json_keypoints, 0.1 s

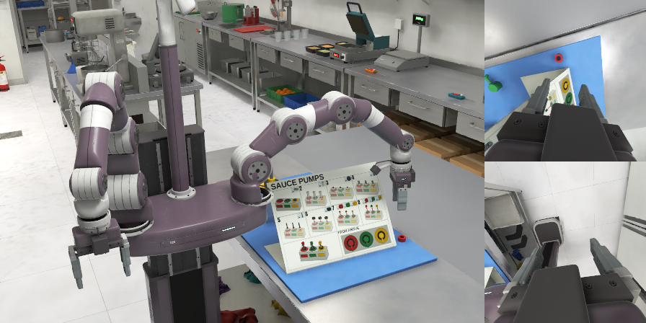R 359 -310 345, 0 0 -100, 0 -100 0, 94. L 111 710 177, 1 3 -100, 90 -43 0, 58. Base. Camera 1449 -417 1023, -86 36 -37, 40 92 -4
{"right": {"points": [359.6, -310.3, 465.4, 359.4, -253.3, 345.4, 359.5, -367.3, 345.4]}, "left": {"points": [109.4, 706.4, 297.3, 146.5, 693.6, 177.3, 75.8, 727.1, 177.4]}, "base": [0.0, 0.0, 0.000]}

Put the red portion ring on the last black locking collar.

{"right": {"points": [359.3, -310.4, 465.4, 359.2, -253.4, 345.4, 359.2, -367.4, 345.4]}, "left": {"points": [99.0, 726.2, 252.6, 136.7, 717.3, 132.4, 64.3, 747.2, 133.0]}}
